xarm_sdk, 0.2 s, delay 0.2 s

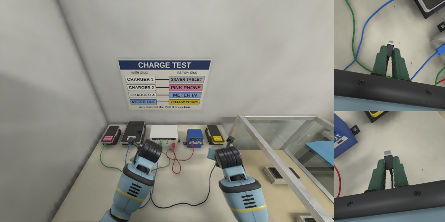R 454 -263 78, 53 -21 -82, -37 -93 0, 15. L 440 140 83, 37 37 -85, 71 -70 0, 11. Base. Camera 106 0 633, 81 0 -59, 0 -100 0
right.set_servo_cartesian([454.1, -263.2, 78.4, 179.9, -34.6, -21.6])
right.set_gripper_position(114)
left.set_servo_cartesian([439.8, 139.7, 82.6, -179.8, -31.5, 45.2])
left.set_gripper_position(87)
base.move(0.0, 0.0, 0.0)

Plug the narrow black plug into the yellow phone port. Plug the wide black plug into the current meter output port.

right.set_servo_cartesian([498.5, -243.0, 78.7, 179.9, -35.0, -4.9])
right.set_gripper_position(0)
left.set_servo_cartesian([488.5, 98.7, 83.4, -180.0, -31.3, 39.4])
left.set_gripper_position(0)
base.move(-0.2, 0.0, 0.0)
